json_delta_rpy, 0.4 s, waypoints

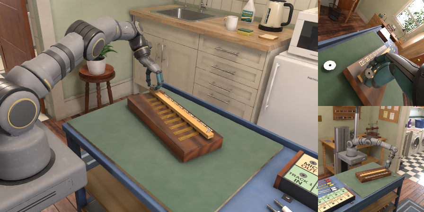R 593 98 93, 0 0 -100, 2 -100 0, 26, tips 10 19 104, 20 58 105, 4 57 105. Base. Camera -71 -576 540, 63 60 -49, 71 -70 5

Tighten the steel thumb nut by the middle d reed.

{"arm": {"position": {"x": 0.4, "y": -0.6, "z": 0.2}, "rotation": {"roll": -0.1, "pitch": 0.1, "yaw": 7.5}, "grip": 0.43, "thumb": {"thumb_x": 1.8, "thumb_y": -3.2, "thumb_z": 0.0}, "index": {"index_x": 0.0, "index_y": 4.5, "index_z": 0.0}, "middle": {"middle_x": 0.8, "middle_y": 5.8, "middle_z": 0.0}}, "base": {"forward": 0.0, "left": -0.1, "turn_left": 0.0}}
